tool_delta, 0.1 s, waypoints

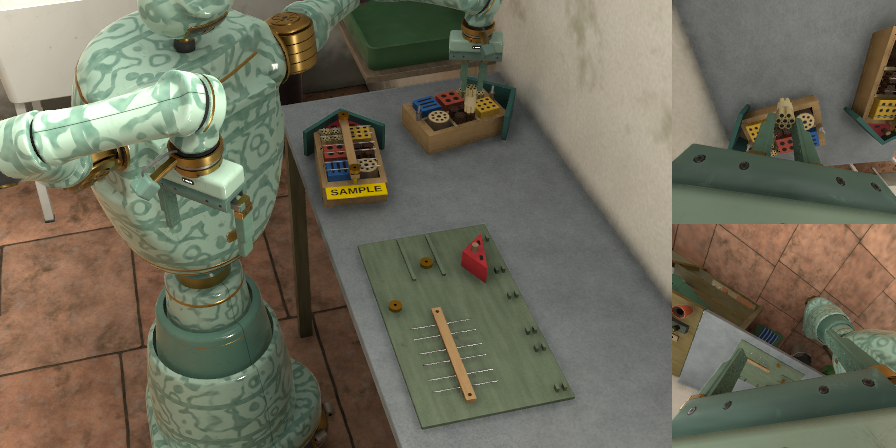R -189 806 885, 0 100 1, -87 -1 49, 110. L 279 1067 1640, 0 100 -1, -100 0 9, 24. Base. Camera 1262, -1 67 74, 100 2 0

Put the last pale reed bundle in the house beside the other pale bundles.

R500501500 L423491499500499514496 B500500500
